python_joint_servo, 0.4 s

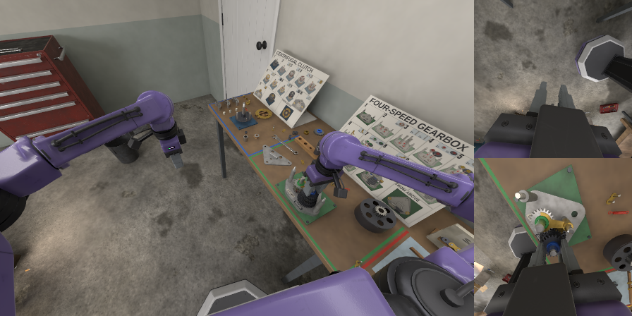R joints 81 92 95 131 -60 -104 72, 368 -352 103, 0 0 -100, -1 -100 0, 33. L joints 102 25 81 82 -45 -107 11, 551 83 176, 0 0 -100, -98 -19 0, 26. Torso joints 719. Base. Camera 126 -19 632, 64 -16 -75, -24 -97 0
right.servo_j([1.408, 1.610, 1.654, 2.284, -1.050, -1.820, 1.262])
right.gripper.move(0.033)
left.servo_j([1.784, 0.444, 1.422, 1.437, -0.780, -1.866, 0.191])
left.gripper.move(0.026)
torso.move(0.719)
base.move(0.000, 0.000, 0.000)

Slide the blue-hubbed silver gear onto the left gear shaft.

right.servo_j([1.476, 1.580, 1.710, 2.255, -0.907, -1.957, 1.262])
right.gripper.move(0.059)
left.servo_j([1.790, 0.443, 1.420, 1.435, -0.772, -1.871, 0.192])
